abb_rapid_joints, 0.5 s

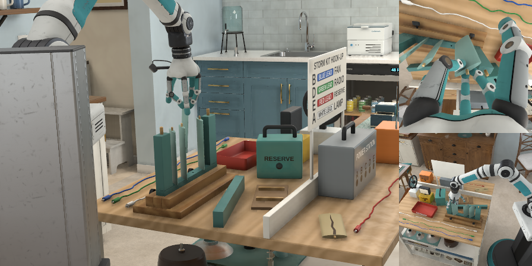R joints 23 41 82 0 52 42, 654 -251 275, 8 -4 -100, 42 -90 7, 6, tips 0 -13 145, 89 -29 145, 6 8 147, -6 8 148, -89 -29 145. Torso joints 867. Base. Camera -1334 -474 620, 97 9 -21, 8 -100 -4
MoveAbsJ [22.9,41.0,82.2,-0.2,51.6,42.0], vmax, fine, tool0;
g_MoveTo 5.8;
Set_thumb [0.0,-12.5,145.3];
Set_index [89.2,-29.1,144.8];
Set_middle [5.7,8.4,147.1];
Set_ring [-6.2,7.9,148.1];
Set_little [-89.5,-28.7,144.8];
Set_torso [867.4];
Set_base [0.0,0.0,0.0];

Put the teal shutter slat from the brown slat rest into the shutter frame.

MoveAbsJ [26.5,37.6,91.2,0.1,46.1,38.1], vmax, fine, tool0;
g_MoveTo 0.0;
Set_thumb [-1.0,3.2,134.9];
Set_index [88.9,-29.0,145.0];
Set_middle [-5.3,-6.6,135.1];
Set_ring [1.8,-0.1,142.1];
Set_little [-89.4,-28.6,144.9];
